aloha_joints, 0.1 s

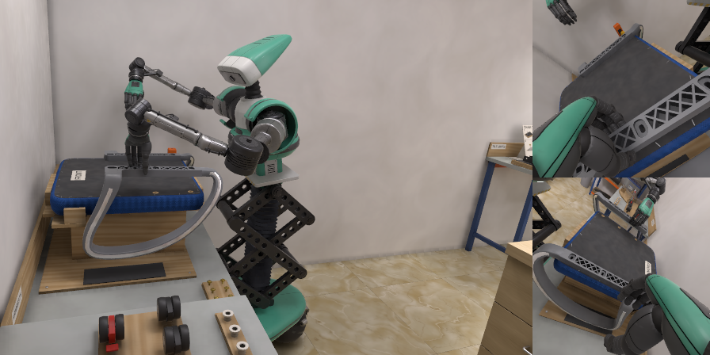R joints 89 73 -54 85 120 -100 -60, 470 -369 419, -1 0 -100, 16 99 0, 56, tips 15 11 124, 21 82 126, 4 82 126, -13 82 122, -28 85 110. L joints 83 57 -60 93 111 -90 -53, 492 213 333, -5 6 -100, 3 100 6, 34, tips 16 -20 124, 21 -69 125, 4 -69 125, -13 -69 121, -27 -67 109. Torso joints 203. Base. Camera 612 1533 739, -37 -88 -30, -93 35 10
[1.457, 0.992, -1.044, 1.631, 1.939, -1.566, -0.933, 0.36, 0.016, -0.020, 0.124, 0.021, -0.069, 0.125, 0.004, -0.069, 0.125, -0.013, -0.069, 0.121, -0.027, -0.067, 0.109, 1.559, 1.277, -0.950, 1.476, 2.088, -1.741, -1.055, 0.59, 0.015, 0.011, 0.124, 0.021, 0.082, 0.126, 0.004, 0.082, 0.126, -0.013, 0.082, 0.122, -0.028, 0.085, 0.110, 0.203, 0.000, 0.000, 0.000]

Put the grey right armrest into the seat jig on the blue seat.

[1.417, 0.981, -1.086, 1.627, 1.908, -1.514, -0.959, 0.20, 0.017, -0.054, 0.113, 0.020, -0.052, 0.120, 0.004, -0.062, 0.122, -0.012, -0.066, 0.121, -0.027, -0.067, 0.109, 1.559, 1.279, -0.950, 1.478, 2.089, -1.741, -1.055, 0.58, 0.015, 0.011, 0.124, 0.021, 0.082, 0.126, 0.004, 0.082, 0.126, -0.013, 0.082, 0.122, -0.027, 0.084, 0.110, 0.202, 0.000, 0.000, 0.000]
